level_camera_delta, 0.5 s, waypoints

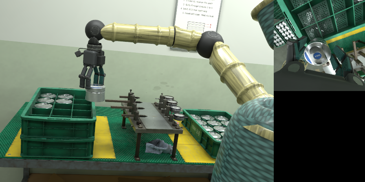R -164 291 1245, 1 100 0, 48 0 88, 83. Camera 1368, 3 23 97, 99 -11 0

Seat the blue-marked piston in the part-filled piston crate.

R454544478501511500490
